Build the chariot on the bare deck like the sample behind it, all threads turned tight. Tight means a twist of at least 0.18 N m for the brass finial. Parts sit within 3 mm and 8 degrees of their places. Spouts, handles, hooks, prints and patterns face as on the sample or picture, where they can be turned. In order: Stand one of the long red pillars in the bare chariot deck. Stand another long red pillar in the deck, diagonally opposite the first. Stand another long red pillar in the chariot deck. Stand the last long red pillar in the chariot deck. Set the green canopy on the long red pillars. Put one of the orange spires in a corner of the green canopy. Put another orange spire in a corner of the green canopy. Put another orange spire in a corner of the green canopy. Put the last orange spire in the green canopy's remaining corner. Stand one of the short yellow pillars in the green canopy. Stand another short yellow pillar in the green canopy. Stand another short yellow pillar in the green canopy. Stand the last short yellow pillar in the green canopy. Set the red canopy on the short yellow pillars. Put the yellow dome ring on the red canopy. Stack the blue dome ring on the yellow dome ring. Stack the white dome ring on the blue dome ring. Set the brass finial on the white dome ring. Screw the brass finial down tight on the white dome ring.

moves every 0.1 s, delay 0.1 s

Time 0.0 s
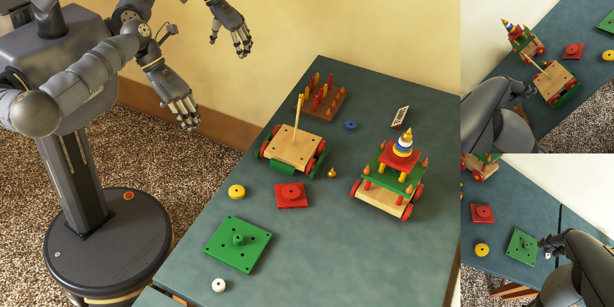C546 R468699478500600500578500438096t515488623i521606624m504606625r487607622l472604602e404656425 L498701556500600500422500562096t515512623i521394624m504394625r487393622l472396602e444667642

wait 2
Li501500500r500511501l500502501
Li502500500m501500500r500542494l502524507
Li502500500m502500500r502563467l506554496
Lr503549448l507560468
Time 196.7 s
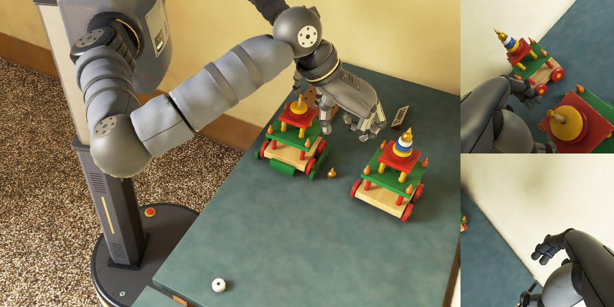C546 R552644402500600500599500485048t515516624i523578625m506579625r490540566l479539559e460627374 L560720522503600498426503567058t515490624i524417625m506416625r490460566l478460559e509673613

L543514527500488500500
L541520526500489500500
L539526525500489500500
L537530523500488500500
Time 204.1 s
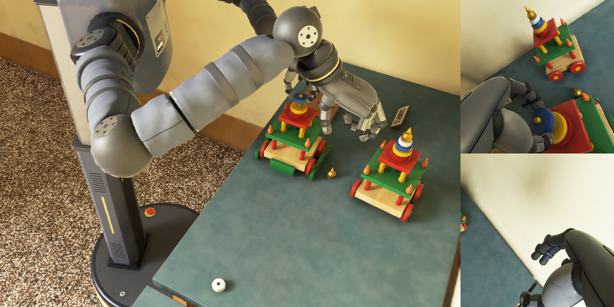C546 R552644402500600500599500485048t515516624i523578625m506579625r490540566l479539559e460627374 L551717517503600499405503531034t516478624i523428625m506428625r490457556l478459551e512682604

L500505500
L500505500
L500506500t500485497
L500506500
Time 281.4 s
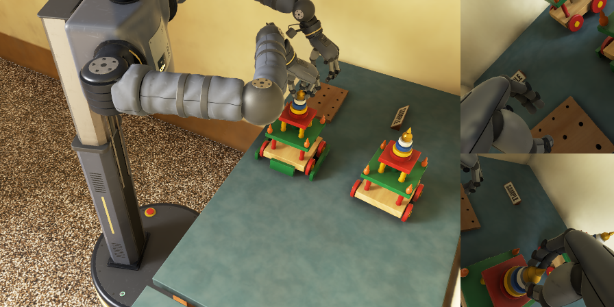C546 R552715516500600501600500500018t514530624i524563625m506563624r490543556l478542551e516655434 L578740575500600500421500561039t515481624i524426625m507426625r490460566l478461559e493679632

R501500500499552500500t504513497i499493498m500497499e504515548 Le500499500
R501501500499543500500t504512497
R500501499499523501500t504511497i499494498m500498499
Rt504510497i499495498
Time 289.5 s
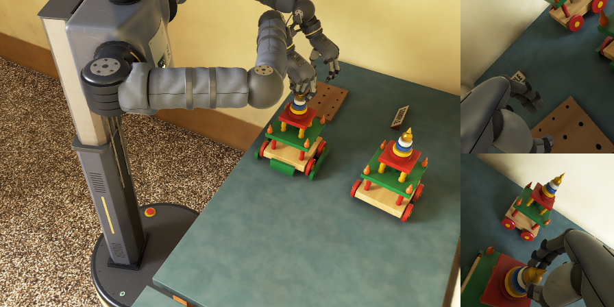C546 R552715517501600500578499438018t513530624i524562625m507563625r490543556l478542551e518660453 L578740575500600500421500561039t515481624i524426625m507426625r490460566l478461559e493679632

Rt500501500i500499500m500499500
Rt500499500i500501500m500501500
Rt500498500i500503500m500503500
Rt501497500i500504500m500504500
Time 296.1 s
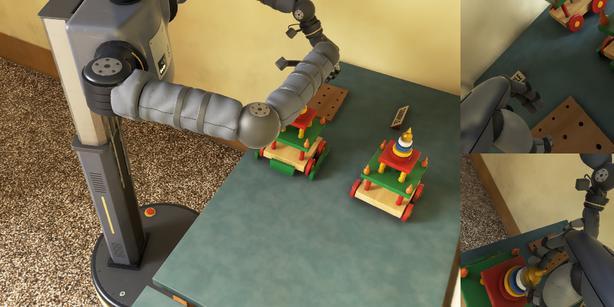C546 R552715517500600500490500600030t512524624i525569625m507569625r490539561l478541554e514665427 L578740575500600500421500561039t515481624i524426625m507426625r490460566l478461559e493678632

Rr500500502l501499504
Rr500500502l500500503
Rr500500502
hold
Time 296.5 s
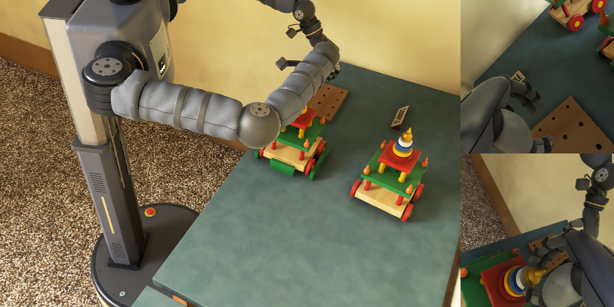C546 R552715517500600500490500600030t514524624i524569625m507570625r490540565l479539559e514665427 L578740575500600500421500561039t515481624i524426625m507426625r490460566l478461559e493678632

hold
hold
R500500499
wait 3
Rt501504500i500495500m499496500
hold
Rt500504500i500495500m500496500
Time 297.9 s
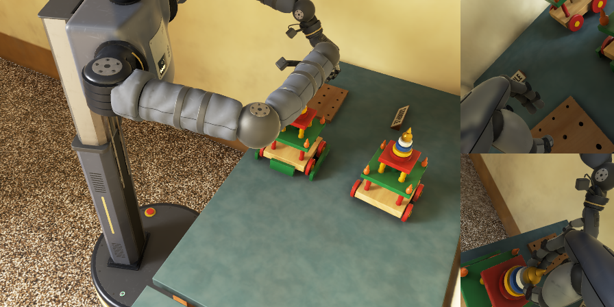C546 R552715517500600500490500600021t515527624i524564626m506563625r490540566l479539559e514665427 L578740575500600500421500561039t515481624i524426625m507426625r490460566l478461559e493678632

Rt503530489m499489495
Ri498483494m500488495r500500497l501501497
Rr500500497
Rt502527489i497484494m500489495r500500497l500500498
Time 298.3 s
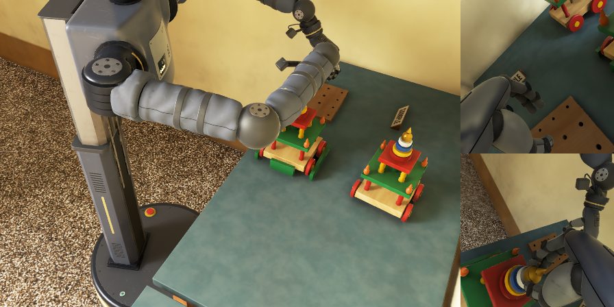C546 R552715516500600500490500600017t515531624i524563626m506562624r490540563l479539556e514665427 L578740575500600500421500561039t515481624i524426625m507426625r490460566l478461559e493678632

R499499500t502528489m499488495r500500497l500500498
Rt502529488i497484494l500500498
R500499500500508500500t502530488i497483494r500501497l500501498
R500500500499524500500t502528489i497484494l500501498e497484488
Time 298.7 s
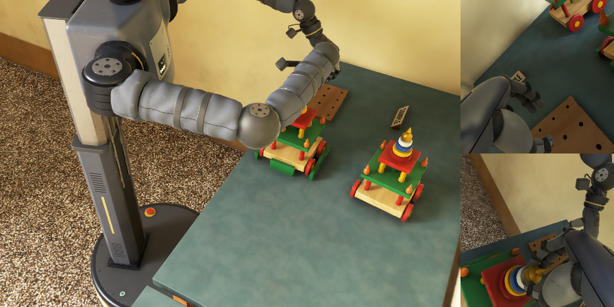C546 R552715516500600500492500600017t515531624i524563626m505562625r490540559l479540553e514665427 L578740575500600500421500561039t515481624i524426625m507426625r490460566l478461559e493678632

R500500500499534500500t503526490m500489495
R500500499500536500500t505525491i498486495m500489495r499501499l500501499
R501500499501536500500t507523492m500490496
R502500500501534500500i498488496r500501499
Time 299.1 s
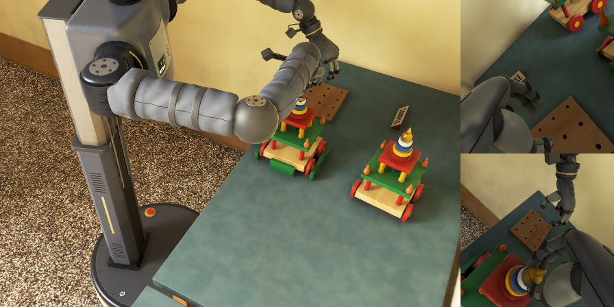C546 R551715516500600499533501594016t511531624i524562625m506562625r490541557l478541552e513656422 L578740575500600500421500561039t515481624i524426625m507426625r490460566l478461559e493678632

R501499500500526500500t507515495i498491497m500493497r500501499
R501499500500513500500t508517495r500502499
Rt508519494i497490496m500492496
Rt508523492i497488496m500490496
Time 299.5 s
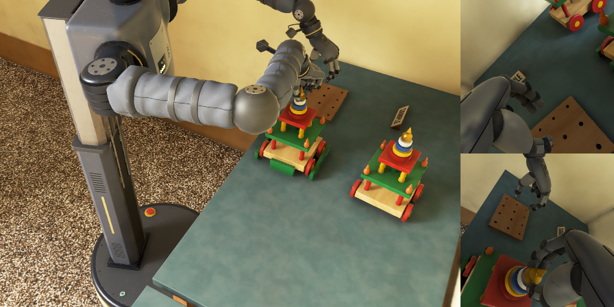C546 R552715517500600500564500577017t512530624i525562625m506562625r490543556l478542551e512650422 L578740575500600500421500561039t515481624i524426625m507426625r490460566l478461559e493678632

Rt509525491i497487496
Rt504513497i499493498m500495498
Rt500499500i500500499m499500500
Rt500498500i500502500m500501500
Rt500498500i500503500m500503500
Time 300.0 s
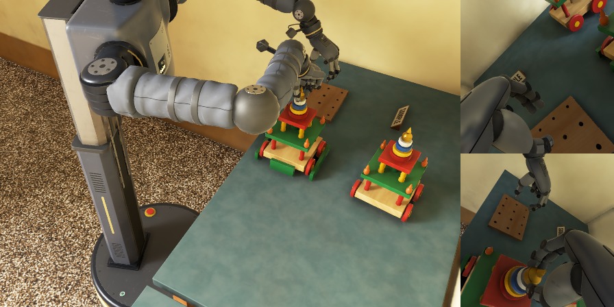C546 R552715517500600500564500577019t511528624i525562625m506563625r490543556l478542551e512650422 L578740575500600500421500561039t515481624i524426625m507426625r490460566l478461559e493678632

Rt500497500i500504500m500504500
Rt501496500i500505500m500505500r500499502l500499501
Rt503497500i499504500r500496504l500499504
Rt503499500m500502500r500499505l500499503
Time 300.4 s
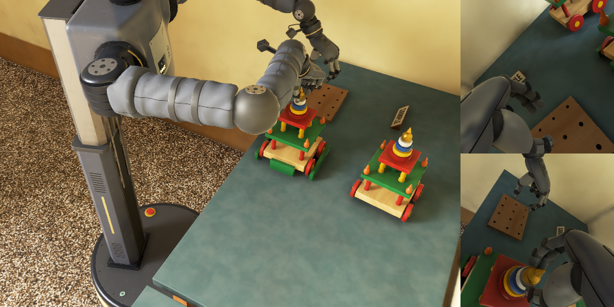C546 R552715516500600500565500576028t512524624i525568625m506568625r490542557l478541552e512650422 L578740575500600500421500561039t515481624i524426625m507426625r490460566l478461559e493678632

Rr500499503l501499505
Rm500501500r500501504
Rt501500500l501499504
Rr500500503
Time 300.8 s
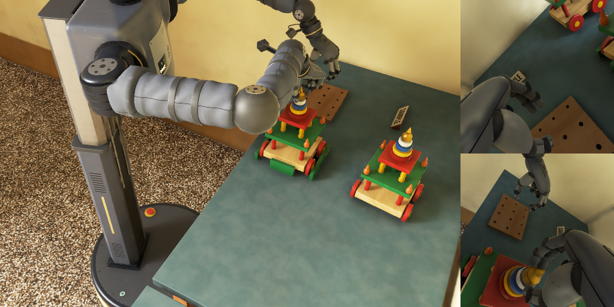C546 R552715516500600500565500576030t514524624i524569625m506569625r490541562l479540557e512650422 L578740575500600500421500561039t515481624i524426625m507426625r490460566l478461559e493678632

hold
Rt500508500i500495500m500492500r500499502l500500501
Rt500510500m500490500
Rt500504500i500495500m500495500
Rt500498500i500495500m500501500
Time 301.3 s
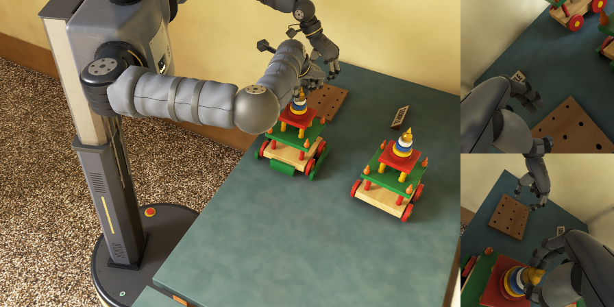C546 R552715516500600500565500576021t515528625i524565625m506563625r490540566l479539560e512650422 L578740575500600500421500561039t515481624i524426625m507426625r490460566l478461559e493678632

Rt501508498i499497499m500496498
Rt502524492i498490496m499489495r500500498l500500498
Rt503526491i498490496m499488495r500500497l501500497
Rt503528489i498488496m500488495r500500497
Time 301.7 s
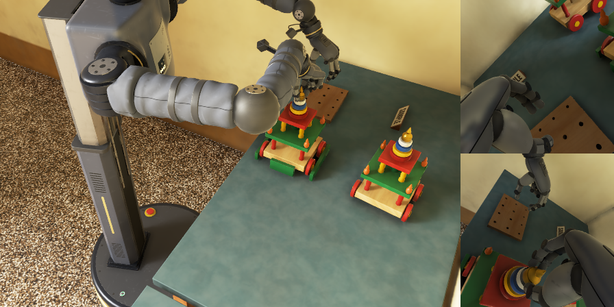C546 R552715517500600500565500576018t515529624i523563625m506561624r490540565l479539559e512650422 L578740575500600500421500561039t515481624i524426625m507426625r490460566l478461559e493678632

Rt504529489i498487496m500487495r500500497l501501497
Rr500500497
Rr500500497l500500498
Rr500500497l500500498
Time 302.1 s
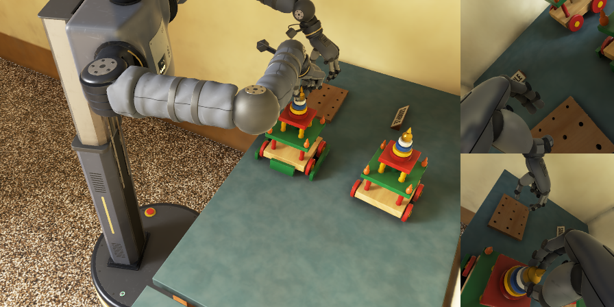C546 R552715516500600500565500576017t515530624i523563625m506561625r490540561l479540555e512650422 L578740575500600500421500561039t515481624i524426625m507426625r490460566l478461559e493678632

R500500500500507500500t503527490i498488496m500488495l500500498
R500500500500521500500t503526490m500489495r500501498l500501498
R500500500499530500500m499488495l500501498e504492514
R500500500499532500500t505526490r499501498
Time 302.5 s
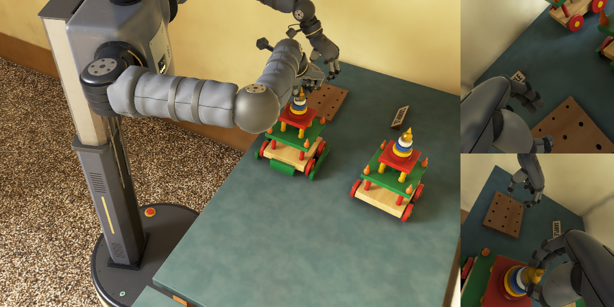C546 R552715516500600500575500567017t513530624i523563625m507562625r491540558l479540553e513650423 L578740575500600500421500561039t515481624i524426625m507426625r490460566l478461559e493678632

R501500500500532500500t507528489i498487496m499486494r499501499l500501499
R501500499500530500500t508531487i498486495m499484492l500501499
R501500499500522500500t509532487r500502499
R501500500500511500500t509531487i498487495
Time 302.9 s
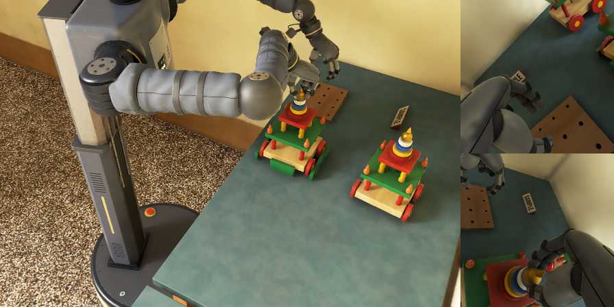C546 R552715517500600500596500526016t511530624i524562625m506562625r490541557l478542551e515649431 L578740575500600500421500561039t515481624i524426625m507426625r490460566l478461559e493678632

Rt510530487i498488495m500485493
Rt510529488m500487494
hold
R500500500t505515496i498494498m499493497
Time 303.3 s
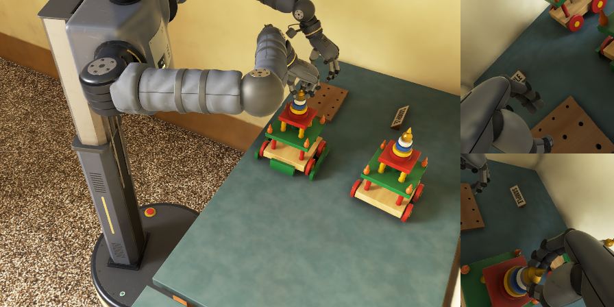C546 R552715516500600500599500517016t512531624i524562625m506561625r490543556l478542551e516649433 L578740575500600500421500561039t515481624i524426625m507426625r490460566l478461559e493678632

Rt499500500i500499500m500499500
Rt499498500i500501500m500501500
Rt500498500i500503500m500503500
Rt501498500i500504500m500504500
Rt502496500i500505500m500506500r500499502l500499501
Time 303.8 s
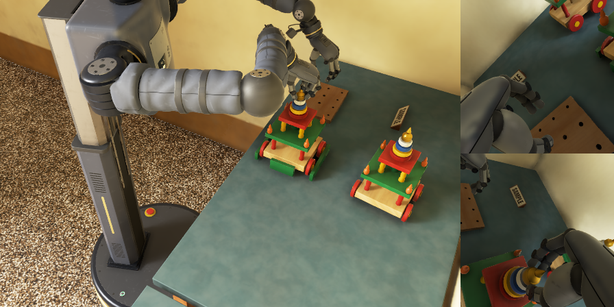C546 R552715516500600500599500517021t511527624i524564625m506562625r490543556l478542551e516649433 L578740575500600500421500561039t515481624i524426625m507426625r490460566l478461559e493678632

Rt503496500r500497503l501497503
Rt503498500i499502500m501503500r500498506l500499504
Rr500499504l500499503
Rl500501504
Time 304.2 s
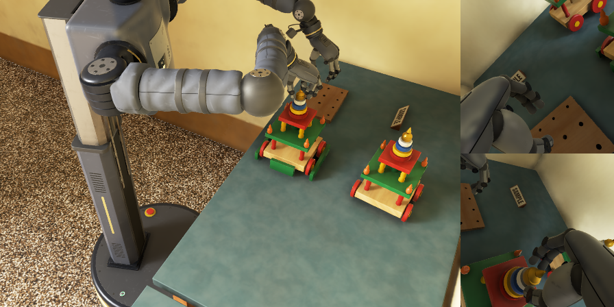C546 R552715516500600500599500517030t514524624i524569625m506568625r490540559l478540554e516649433 L578740575500600500421500561039t515481624i524426625m507426625r490460566l478461559e493678632

Rm500501500r500500502
Rr500500502
Rr500500502l500500501
Rr500500502
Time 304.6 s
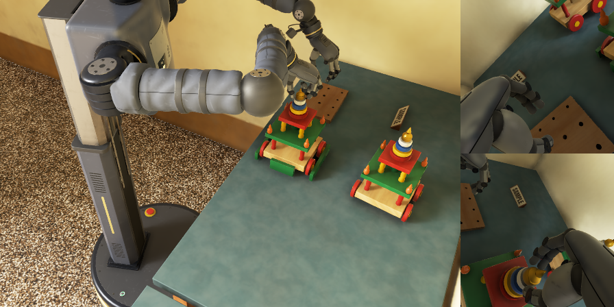C546 R552715516500600500599500517030t514524624i524569625m506569625r490540563l478541558e516649433 L578740575500600500421500561039t515481624i524426625m507426625r490460566l478461559e493678632

Rr500500502
Rt501508500i500493500m500492500r500500502l501499502
Rt501504500i500499500m500499500
Rt502517496i499493499m500493498r500500499l501499499
Rt503530489i498488496m499488495r500500497l500500497
Rt505538482i498483494m499483492l501500497
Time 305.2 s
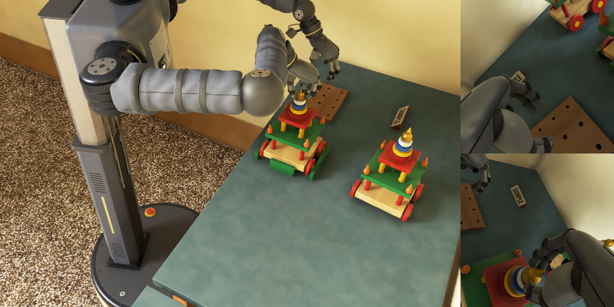C546 R552715516500600500599500517023t515527624i524565625m506566625r490540566l479539560e516649433 L578740575500600500421500561039t515481624i524426625m507426625r490460566l478461559e493678632

Rr500500497l501500497
Rt505537482i497480493m500483493r500500497l501501498
Rr500500497l500500498
Ri497480492m499483492r500500497l500500498
